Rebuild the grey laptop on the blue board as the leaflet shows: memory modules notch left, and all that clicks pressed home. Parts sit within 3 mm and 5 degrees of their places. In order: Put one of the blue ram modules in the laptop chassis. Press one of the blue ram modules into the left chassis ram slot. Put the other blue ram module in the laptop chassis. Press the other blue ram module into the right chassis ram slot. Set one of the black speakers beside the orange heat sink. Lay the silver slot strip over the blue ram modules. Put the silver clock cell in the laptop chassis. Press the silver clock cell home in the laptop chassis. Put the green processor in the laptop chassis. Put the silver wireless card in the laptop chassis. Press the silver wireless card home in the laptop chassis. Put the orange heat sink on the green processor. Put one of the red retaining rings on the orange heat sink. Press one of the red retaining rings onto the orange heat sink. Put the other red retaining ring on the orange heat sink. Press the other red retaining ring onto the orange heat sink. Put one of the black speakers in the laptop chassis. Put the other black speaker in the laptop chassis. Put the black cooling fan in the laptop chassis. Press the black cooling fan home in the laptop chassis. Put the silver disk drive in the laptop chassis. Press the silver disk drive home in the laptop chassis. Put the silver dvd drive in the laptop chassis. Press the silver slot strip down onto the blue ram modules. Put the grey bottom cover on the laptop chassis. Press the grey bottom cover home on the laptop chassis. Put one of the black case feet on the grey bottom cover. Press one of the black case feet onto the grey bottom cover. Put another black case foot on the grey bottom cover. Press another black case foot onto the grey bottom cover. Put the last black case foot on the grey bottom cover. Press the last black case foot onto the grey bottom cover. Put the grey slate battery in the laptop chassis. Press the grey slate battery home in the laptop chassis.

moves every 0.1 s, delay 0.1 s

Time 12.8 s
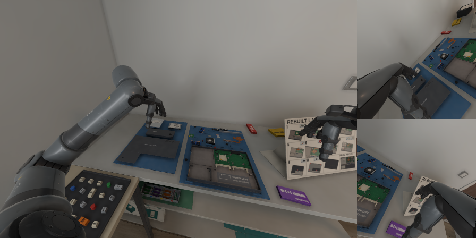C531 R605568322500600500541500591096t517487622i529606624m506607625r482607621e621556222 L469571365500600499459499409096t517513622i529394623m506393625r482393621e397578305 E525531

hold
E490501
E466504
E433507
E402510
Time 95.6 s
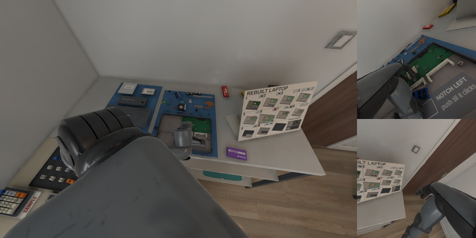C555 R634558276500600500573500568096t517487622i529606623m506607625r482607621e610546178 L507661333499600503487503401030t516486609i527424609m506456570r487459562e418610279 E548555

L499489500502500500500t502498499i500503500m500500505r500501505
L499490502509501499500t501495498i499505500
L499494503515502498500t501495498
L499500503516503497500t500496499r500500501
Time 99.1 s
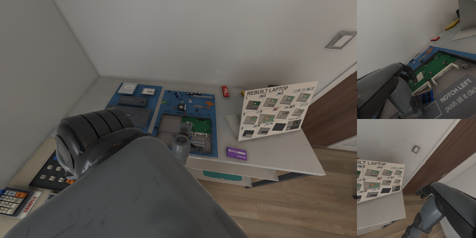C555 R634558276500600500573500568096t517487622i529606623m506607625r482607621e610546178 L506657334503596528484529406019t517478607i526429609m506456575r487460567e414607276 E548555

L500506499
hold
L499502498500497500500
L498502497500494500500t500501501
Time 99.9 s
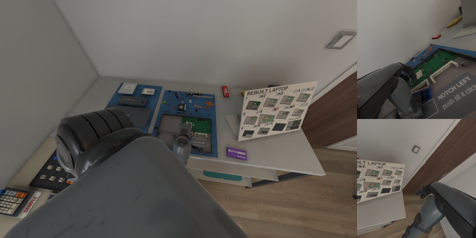C555 R634558276500600500573500568096t517487622i529606623m506607625r482607621e610546178 L506659333501596528491528404017t517476607i526429609m506456575r487460567e417609274 E548555

L498502494500490500500t500504502
L498502494500491500500
L498501495500492500500t500504501
L498501496500494501500
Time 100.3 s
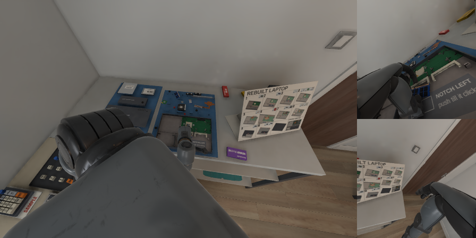C555 R634558276500600500573500568096t517487622i529606623m506607625r482607621e610546178 L505659330497596529504529404018t517477608i526429609m506456575r487460567e421611269 E548555

L499499497
L500496499500499500500
L500492500
L499490500t500499499
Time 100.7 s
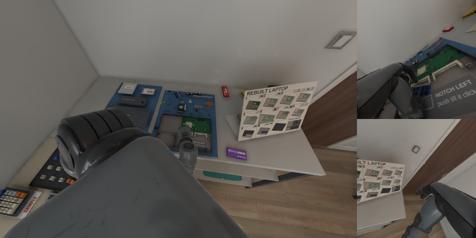C555 R634558276500600500573500568096t517487622i529606623m506607625r482607621e610546178 L504658329495596528509529405021t517480608i526429609m506456575r487460567e423612267 E548555

L500493500t500498499
hold
hold
Lt500499500
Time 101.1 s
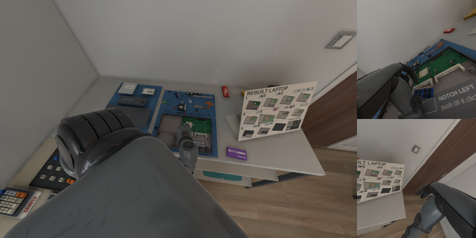C555 R634558276500600500573500568096t517487622i529606623m506607625r482607621e610546178 L504656329495596528510529405020t517479608i526429609m506456575r487460567e423612267 E548555

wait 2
L502501505500508500500e490495512
L504501510500516500500
L504502512500519500500
L503503511500518500500
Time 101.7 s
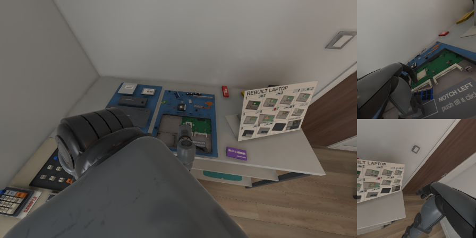C555 R634558276499600500573500568096t517487622i529606623m506607625r482607621e610546178 L505656331498596529498529404019t517478608i526429609m506456575r487460567e419610271 E547555

L502505507500512500500
L501507502
L501506500
L501503500
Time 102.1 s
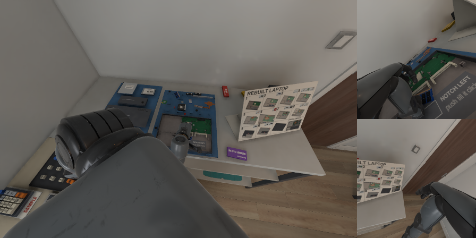C555 R634558276500600500573500568096t517487622i529606623m506607625r482607621e610546178 L507658334503596528481528406019t517478608i526429609m506456575r487460567e414606276 E548555

L499503499500497500500
L498502497500494500500
L498502495500493500500
L498502494500491500500t500502501
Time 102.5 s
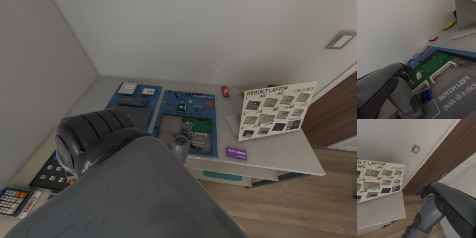C555 R634558276500600500573500568096t517487622i529606623m506607625r482607621e610546178 L506659334502596528485529405017t517476607i526429609m506456575r487460567e415607275 E548555

L498502493500490500500t500503501
L498502494501491500500e509506493
L497502494501491500500
L497502494500491500500t500504502
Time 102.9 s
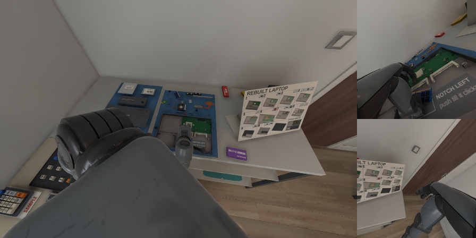C555 R634558276500600500573500568096t517487622i529606623m506607625r482607621e610546178 L505659331499596529497529404017t518476607i526429609m506456575r487460567e419610271 E548555

L498502495500492500500
L498502496500494501500
L499500497500496501500t499504502
L499498498t499504502
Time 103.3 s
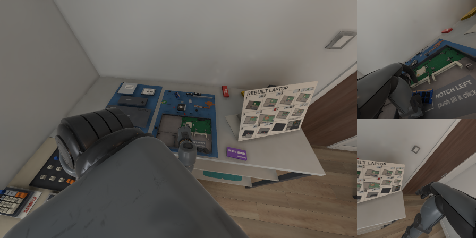C555 R634558276500600500573500568096t517487622i529606623m506607625r482607621e610546178 L505659329496596529508529405018t518477607i526429609m506456575r487460567e422612268 E548555

L499494499
L499491500
L500493500t500499499
Lt500498499
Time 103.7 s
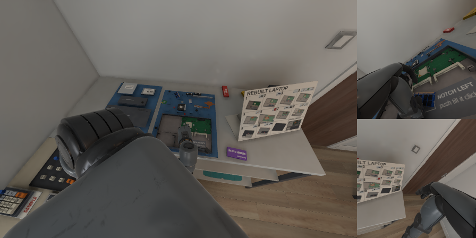C555 R634558276500600500573500568096t517487622i529606623m506607625r482607621e610546178 L504656329495596529509529405021t517480609i526429609m506456575r487460567e423612267 E548555

hold
Lt500498499
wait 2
L500498499498508500500t500496500i499505500
L500497497497516501500t500496500
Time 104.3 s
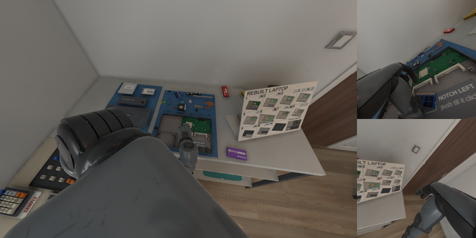C555 R634558276500600500573500568096t517487622i529606623m506607625r482607621e610546178 L504656329495596529509529405019t517478608i526429609m506456575r487460567e423612267 E548555

L499497495496522501500i499505500e470479517
L499499494495526500500t500497500i499504500e465473523
L499500494495528500500e466469526
L499500493495528501500t500498500e471466528
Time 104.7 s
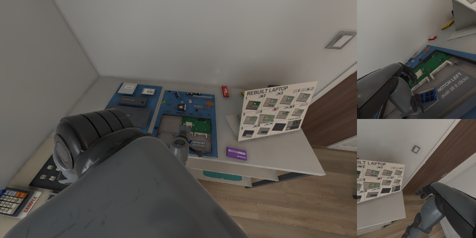C555 R634558276500600500573500568096t517487622i529606623m506607625r482607621e610546178 L505655327502597523479523405012t517474608i526435609m506456575r487460567e411604274 E548555

L500499494495528501500t500498500i500501500e475464531
L500500494495528501500t500500499i500503499m500500499e480463535
L500500494496528502500t501493497i499509496m500500497r500500497
L500500494496528504500t500500499i500501500m500500499r500500499
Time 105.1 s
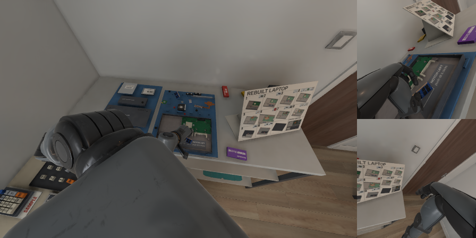C555 R634558276500600500573500568096t517487622i529606623m506607625r482607621e610546178 L505655324508599513440516421008t517471608i525437609m506456575r487460567e400588287 E548555

L500500494497528504500t500499501i500497501m500500501r500500501
L501500494497528504500r500500502
L501500493497528504500r500500501
L501500493497527504500
